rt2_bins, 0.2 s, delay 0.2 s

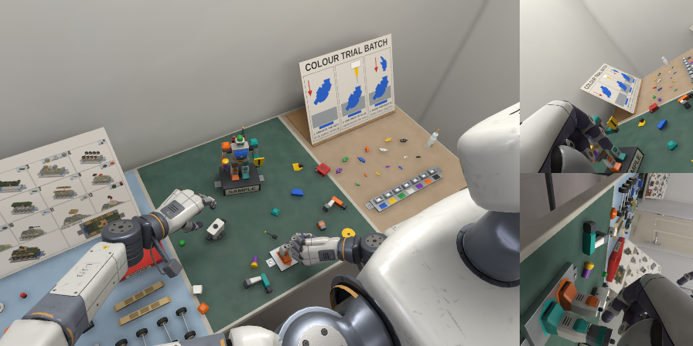R 359 -14 78, 86 2 -51, -2 100 0, 21, tips 15 21 124, 16 72 126, 6 43 73, -10 41 64, -21 39 57. L 463 204 233, 17 -47 -87, -30 81 -50, 22, tips 15 -21 124, 15 -73 126, 6 -44 74, -10 -40 66, -21 -39 59. Base. Camera 40 340 960, 51 -34 -79, -50 -87 5

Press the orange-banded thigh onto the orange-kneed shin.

0 124 128 132 128 128 128 188 127 125 128 128 131 127 128 128 128 128 128 128 128 128 128 128 128 128 128 128 128 195 128 128 128 128 128 128 128 128 128 128 128 128 128 128 128 128 128 128
